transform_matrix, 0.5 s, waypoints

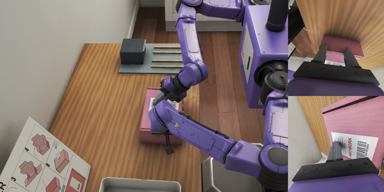R 469 120 90, 70 0 -72, -72 0 -70, 0. L 420 271 82, 0 -43 -90, 100 0 0, 54. Base. Camera 365 1026 980, 12 -72 -68, -99 -10 -7
right matrix: 0.001 -0.719 0.695 0.469 -1.000 0.000 0.001 0.120 0.000 -0.695 -0.719 0.090; gripper: 0.000
left matrix: 0.002 1.000 -0.003 0.420 0.903 -0.003 -0.431 0.271 -0.431 -0.002 -0.903 0.082; gripper: 0.054
base: 0.000 0.000 0.000

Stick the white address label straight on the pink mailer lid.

right matrix: 0.001 -0.723 0.691 0.392 -1.000 0.000 0.001 0.120 -0.001 -0.691 -0.723 0.090
left matrix: 0.007 1.000 0.004 0.421 0.908 -0.004 -0.420 0.272 -0.420 0.007 -0.908 0.079
